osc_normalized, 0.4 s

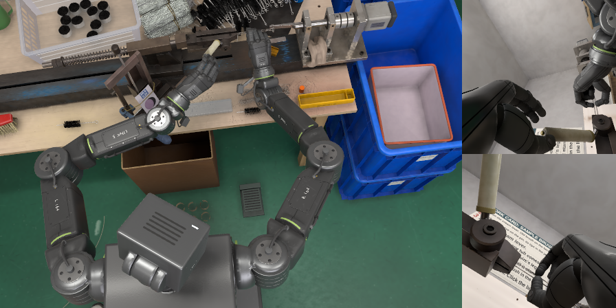R 760 -244 924, 98 21 -7, 8 -3 100, 0, tips 15 32 90, 16 46 92, 5 37 59, -8 34 52, -18 34 48. L 626 -120 983, 96 -25 -14, 15 84 -52, 26, tips 13 -20 104, 18 -59 105, 3 -59 105, -10 -59 102, -23 -61 92. Base. Camera 0 -175 1983, 34 1 -94, -8 -100 -4

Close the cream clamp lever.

[0.000, 0.000, 0.000, 0.000, 0.000, 0.000, 1.00, 0.000, 0.000, 0.000, 0.000, 0.000, 0.000, 0.000, 0.000, 0.000, 0.000, 0.000, 0.000, 0.000, 0.000, 0.000, 0.186, -0.099, 0.003, 0.104, -0.033, -0.005, 0.36, 0.000, 0.000, 0.000, 0.000, 0.000, 0.000, 0.000, 0.000, 0.000, 0.000, 0.000, 0.000, 0.000, 0.000, 0.000, 0.000, 0.000, 0.000]
